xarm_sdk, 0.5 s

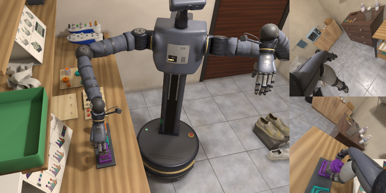R 610 -326 118, -1 -1 -100, 98 22 -1, 54, tips 15 12 125, 23 81 125, 7 82 126, -10 40 66, -22 39 59. L 421 354 471, 0 0 -100, -100 0 0, 96, tips 15 12 123, 21 -106 124, 4 -106 125, -13 -107 122, -28 -104 102. Base. Camera 1352 -10 1184, -73 -10 -68, -15 99 1
right.set_servo_cartesian([610.2, -325.9, 117.9, -179.5, 0.2, 102.5])
right.set_gripper_position(481)
right.move_thumb(15.1, 12.2, 124.5)
right.move_index(23.3, 81.3, 125.5)
right.move_middle(6.7, 81.6, 125.8)
right.move_ring(-9.9, 40.3, 66.0)
right.move_little(-21.6, 39.2, 59.3)
left.set_servo_cartesian([420.8, 354.1, 470.8, 180.0, 0.0, -90.0])
left.set_gripper_position(850)
left.move_thumb(15.0, 12.0, 123.1)
left.move_index(21.1, -105.7, 124.2)
left.move_middle(4.0, -106.2, 125.3)
left.move_ring(-12.5, -106.9, 121.5)
left.move_little(-28.1, -104.4, 102.2)
base.move(0.0, 0.0, 0.0)

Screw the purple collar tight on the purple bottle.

right.set_servo_cartesian([611.4, -326.8, 118.6, -179.8, 0.1, 136.3])
right.set_gripper_position(482)
right.move_thumb(15.0, 12.2, 124.5)
right.move_index(24.0, 81.9, 125.5)
right.move_middle(6.7, 81.8, 125.8)
right.move_ring(-10.0, 40.4, 66.0)
right.move_little(-21.1, 39.0, 58.7)
left.set_servo_cartesian([420.6, 354.2, 470.9, 180.0, 0.0, -90.0])
